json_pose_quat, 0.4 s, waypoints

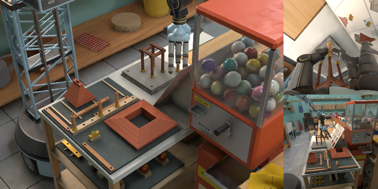R 742 207 945, 5 -5 -100, 69 -72 7, 8, tips 0 -18 175, 30 103 173, 0 13 177, -30 99 175. Camera 1872 -1013 2041, -59 52 -62, 68 74 -2
{"arm": {"position": [0.742, 0.207, 0.945], "rotation": [0.034, 0.928, 0.371, 0.013], "gripper": 0.008, "thumb": [0.000, -0.018, 0.175], "index": [0.030, 0.103, 0.173], "middle": [0.000, 0.013, 0.177], "ring": [-0.030, 0.099, 0.175]}}

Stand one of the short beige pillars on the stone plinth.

{"arm": {"position": [0.742, 0.207, 0.940], "gripper": 0.010, "thumb": [0.000, -0.019, 0.175], "index": [0.030, 0.102, 0.173], "middle": [0.000, 0.014, 0.177], "ring": [-0.030, 0.100, 0.175]}}
